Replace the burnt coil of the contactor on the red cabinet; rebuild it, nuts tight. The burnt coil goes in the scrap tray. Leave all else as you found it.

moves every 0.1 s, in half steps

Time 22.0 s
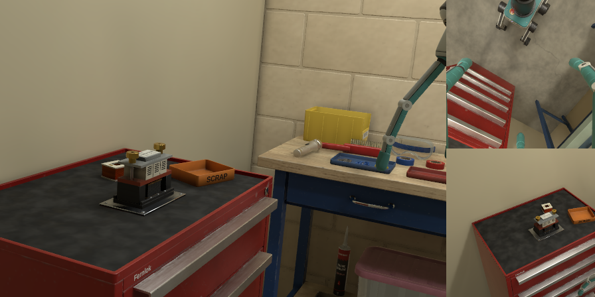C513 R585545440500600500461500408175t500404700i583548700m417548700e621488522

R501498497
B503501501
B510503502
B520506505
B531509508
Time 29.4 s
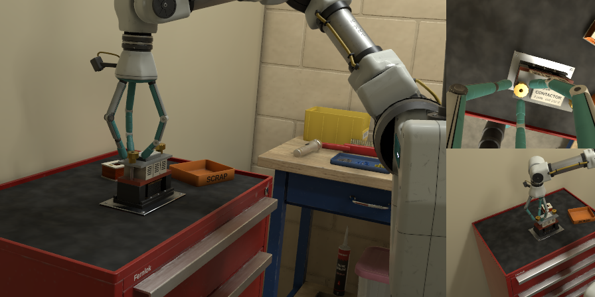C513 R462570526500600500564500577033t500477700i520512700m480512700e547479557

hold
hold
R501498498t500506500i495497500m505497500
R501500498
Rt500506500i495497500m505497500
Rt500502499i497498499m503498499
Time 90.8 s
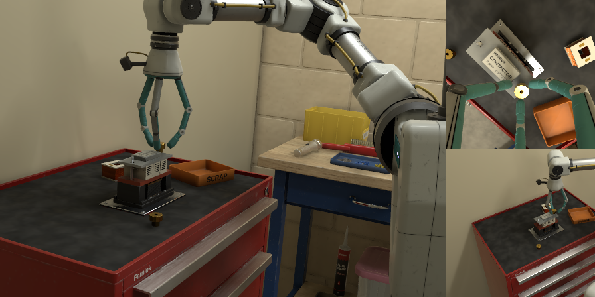C513 R473570550500600500523500597033t500477699i520511699m480511700e560496580

R501496498500620500500
R501498498500572500500
hold
R501498498
hold
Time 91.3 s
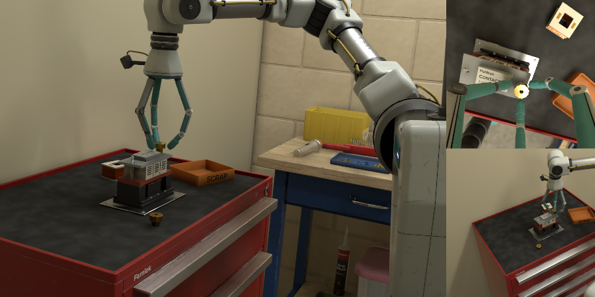C513 R473570550500600499561500579033t500477699i520511699m480511700e561492577

hold
Rt500502500i498499500m503499500
R501500498t500504500i496498500m505498500
Ri496498500
R501500498500498500500t500504500i496498500m505497500
R501498498500484500500t500504500i500501500m503498500
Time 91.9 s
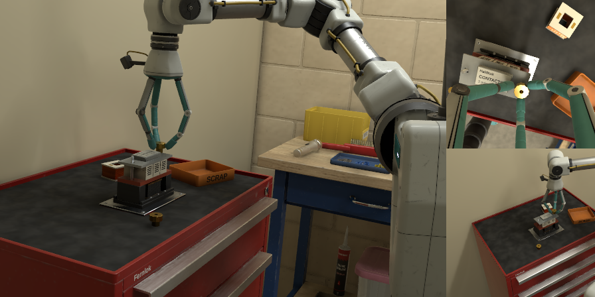C513 R473570550500600499561500579024t500481699i517510700m485509700e561492577

R501498498500464500500t500501500i496498499m504498499
R501496496500424502500t500505498i490494496m509495496
R501498498500386502500t500508497i486491495m513492495e496530517
R501498496500356500500m513493495
R503496495502342500500m514494495
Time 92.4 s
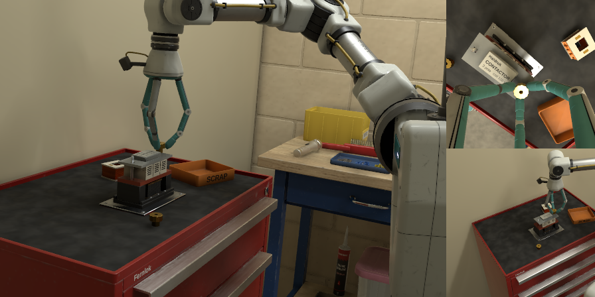C513 R473570550500600500525501597020t500484698i514510699m486507699e560496580

R503496495502336500500e492536518
R503496495500334500500t500508497i486490495m517493494
R501496496500334500500t500510497i484489494m519492493e496532515
R501496496500334500500t500511496i483488493m520492492
R501496496500334500500e495528512
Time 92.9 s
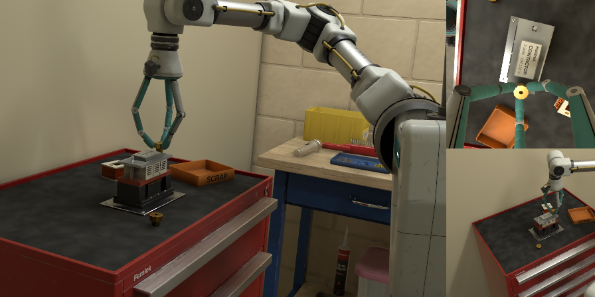C513 R473570550500600500419500559019t500485698i513509699m486507699e559502583

R501496496500334500500i484489493
R501496496500334500500e497526511
R501496496500334500500
R501496496500334500500
R501496496500334500500e494528510
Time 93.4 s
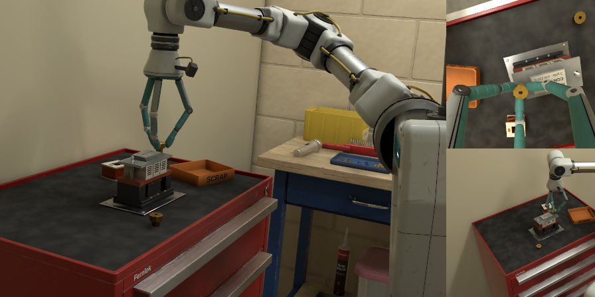C513 R473570550500600500410500455019t500484698i513509699m485506699e557507585

R503496495500334500500m521494492
R503496495500336500500e496522507
R503496495500336500500
R503496495500334500500e493522506
R502498493500334500500
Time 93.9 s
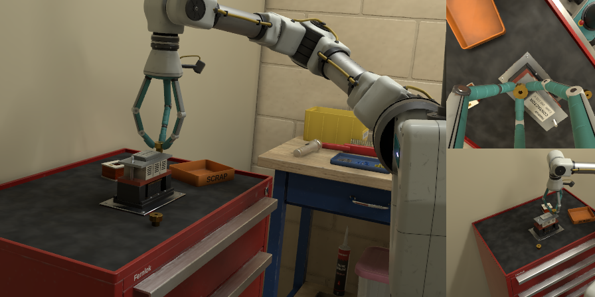C513 R473570550500600500498500400019t500484698i514508699m486506699e556512586

R503498495500334500500e495520505
R503496495500334500500
R503496495500334500500
R503496495500334500500e495522505
R503498495500334500500i483492494m519494493
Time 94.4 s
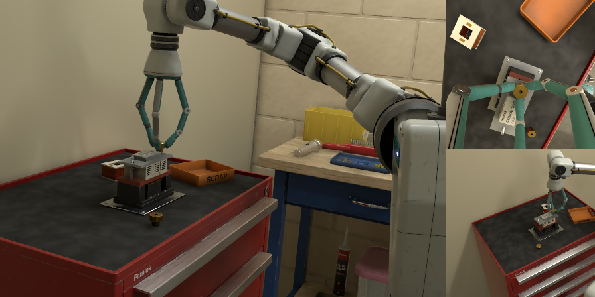C513 R473570550500600499588500453019t500484698i514507699m487506699e555516587

R503498495500334502500e499514504
R503498495500342502500
R503496495500382500500
hold
hold
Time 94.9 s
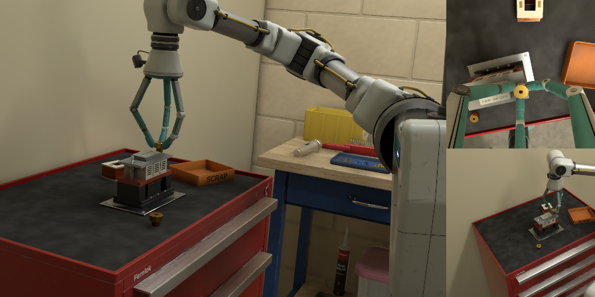C513 R473570550500600500591500541019t500484698i515508699m487507699e554518587

R503498495500490500500
Ri482491493
hold
Rt500508498i486494495m514495495
R503496495500504500500t500503499i495498498m505498498
R503496495500516500500t500499500i501500500m499500500
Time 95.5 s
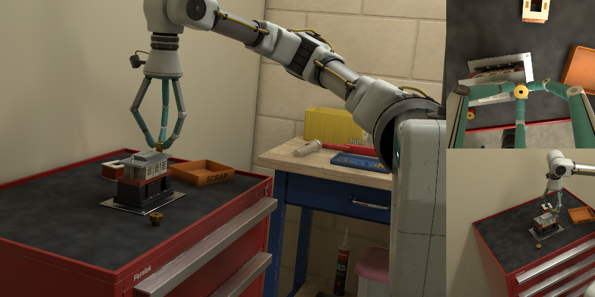C513 R473570550500600500589500545019t500484698i515509699m487507699e554518587

R501496496500558500500t500499500i501500500m499501500
R501496496500604500500t500498500i501500500m498501500e506488499
R501496498500640500500t500498500i501501500m498501500
R501496498500658500500t500498500i501501500m498501500
R501496498500664500500i502502500m497502500e508484498
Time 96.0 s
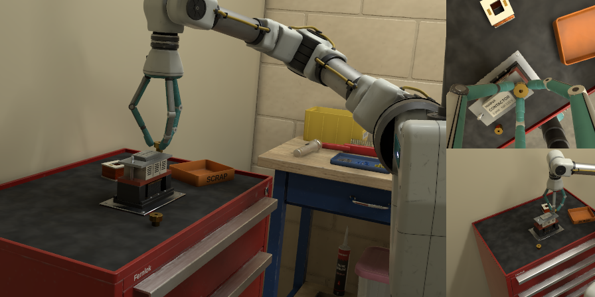C513 R473570550500600500599500484025t500481698i518510699m484508699e555516587

R501498498500668500500t500498501m497502500
R501496498500668500500t500498501m497502500e507480496
R503496497500668500500t500498501i501501500
R501496498500668500500t500498500e507480496
R501498498500668500500t500499500
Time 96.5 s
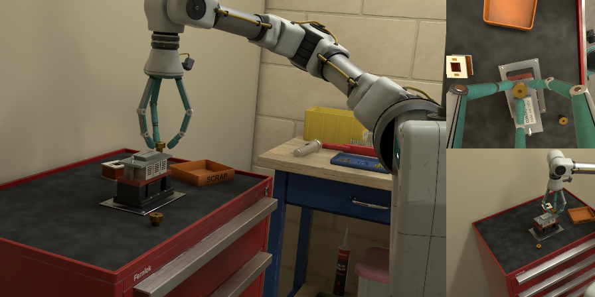C513 R473570550500600500530500405032t500478699i520512699m480511699e556513586

R501498498500670500500e505480495
R503498497500670498500
R501498498500670500500e507478494
R501496498500668500500
R501496498500668500500e506476492
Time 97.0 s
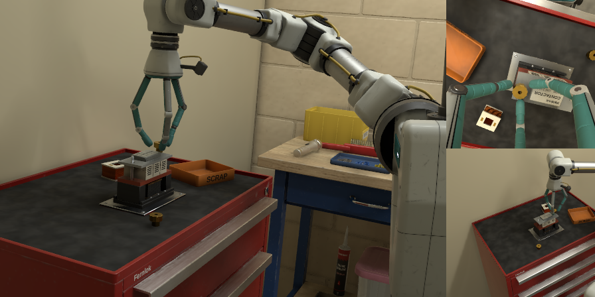C513 R473570550500600500427500432032t500478699i520512699m480511699e557508585

R503496495500668500500
R501498498500668500500e508476492
R501498498500660500500
R501498498500620500500
hold
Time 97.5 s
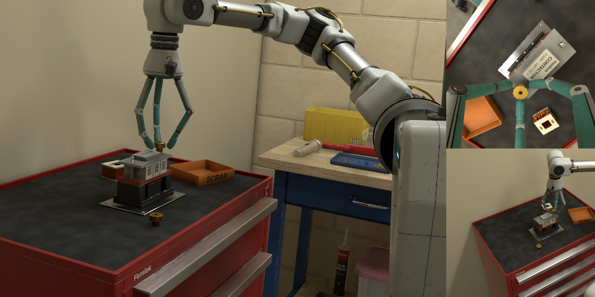C513 R473570550500600500405500530032t500478699i520512699m480511699e558504583

hold
hold
hold
hold
Rt500502500i498498500m502500500
Rt500504500i496497500m504499500
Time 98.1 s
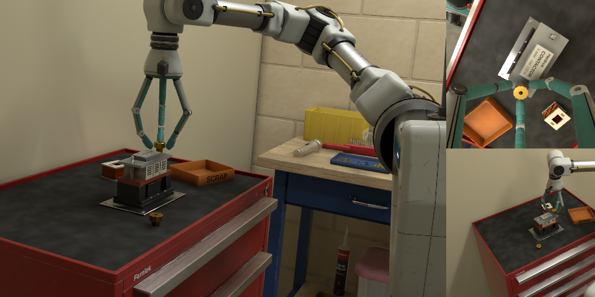C513 R473570550500600500409500542030t500479699i519511699m481511699e558503583

hold
R501498498500498500500t500504500i496498500m503498500
R501498498500486500500t500504500i497498500m503498500
R501498498500464500500t500499500i499500500m500499500
R501498498500424500500t500502499i494497498m505497498e497512505
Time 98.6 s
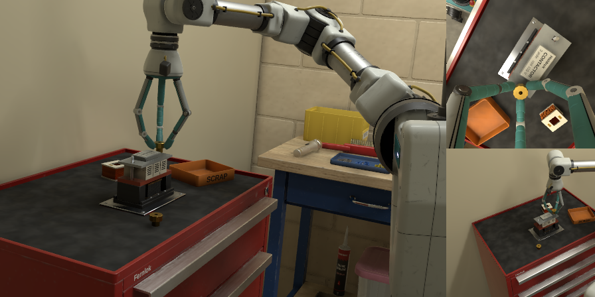C513 R473570550500600500406500533023t500482699i515509700m484509699e558504583

R503498497500388500500t500507497i488493495m511494496
R503498495500360502500t500513496i483490493m517491494
R503498495500346502500i485491494e494526510
R501498498500340500500t500510497
R501496498500340500500e496522507
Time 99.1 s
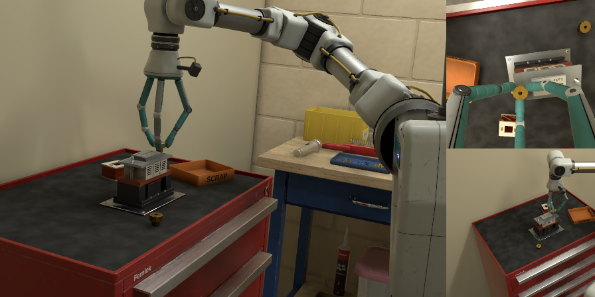C513 R473570550500600500411500454018t500485698i512508698m485507698e558508585

R501496496500338500500
R501498496500338500500e496522507
R501498496500338500500
R501498496500338500500e498520507
R501498496500338500500
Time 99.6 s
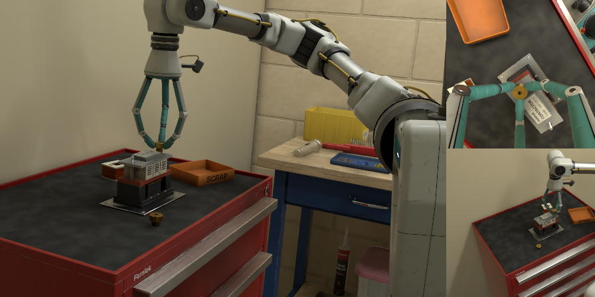C513 R473570550500600500508500400018t500484698i513507698m485507698e556512586

R501496496500338502500
R501498496500338502500e498522507
R501496494500338500500
R501496494500338500500
R501494494500338500500e493520504
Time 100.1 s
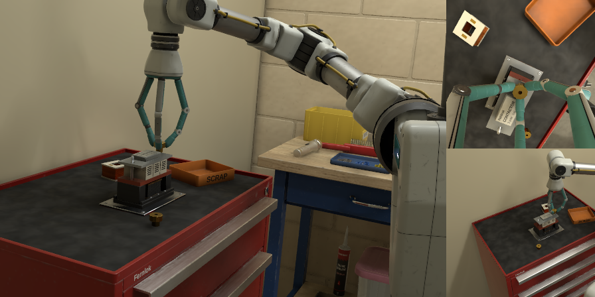C513 R473570550500600500586500449018t500484698i513506699m486507698e555515587

R501492494500338500500
R502490493500346500500e497514503
R502492493500386500500t500511496i484494494
R501494496500432500500
hold
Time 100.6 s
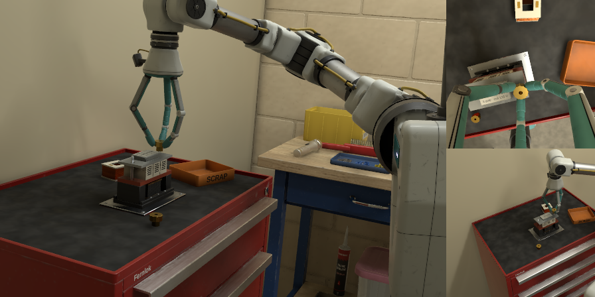C513 R473569550500600500593500537018t500485698i514507699m486508699e554518587

R503496495
hold
hold
R503480495500502500500
R505464497500506500500t500510497i483494494m514490494
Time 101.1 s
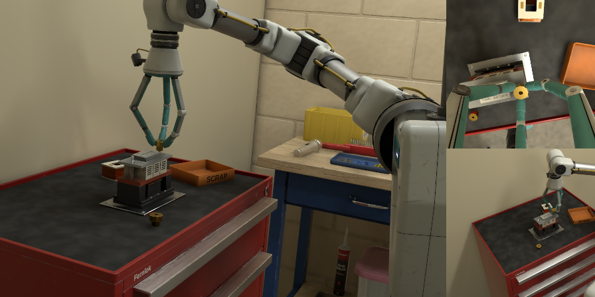C513 R473568550500600500592500539018t500485698i513507699m486508699e554518587

R520452497500518500500
R541456500500532500500
R569492506500550500500
R593532510500562500500i485493494m517491493e586522539
R606572513500572500500
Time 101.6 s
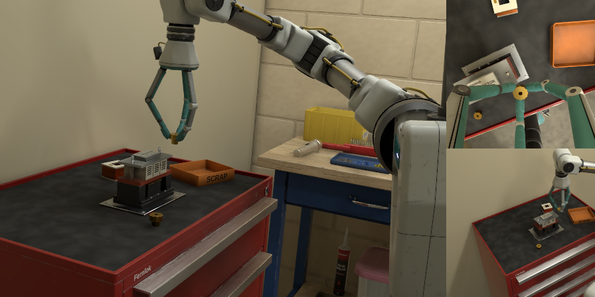C513 R481565551500600500598500518018t500485698i512508698m485507699e560517589

R606596511500576500500
R597614509500578500500
R584620506500576500500
R563608503500562498500
R541590500500546498500
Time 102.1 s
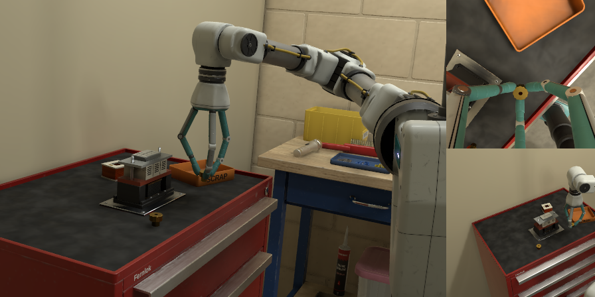C513 R499585553500600500595500469018t500485698i512508698m485508699e578528597

R520564497
R507544496500514500500
R503522497
Rt500509498i486492495m518492493
hold
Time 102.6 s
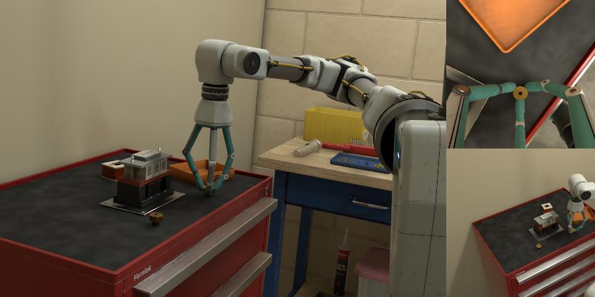C513 R501595553500600500591500458018t500484698i512508698m485508698e581532597

R501500498
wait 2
Rt500505498i492497497m508496497
Rt500499500i500500501m500500501
Ri501500500m499500500
Rt500498500i501501500m499501500
Rt500498500i501501499m499501499
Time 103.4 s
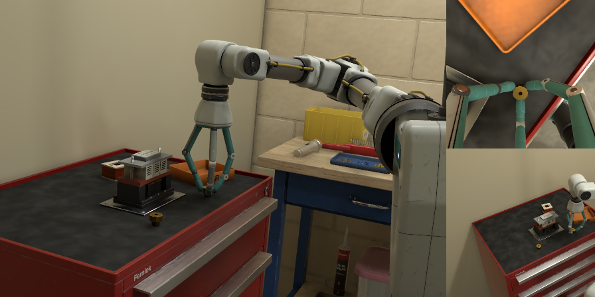C513 R501595553500600500591500458022t500482698i515508699m484509699e581532597

Rt500497500i502502500m498501500
Rt500491500i509505500m492505500
Rt500486501i514508501m488507501
Rt500485501i514508501m487507501
hold
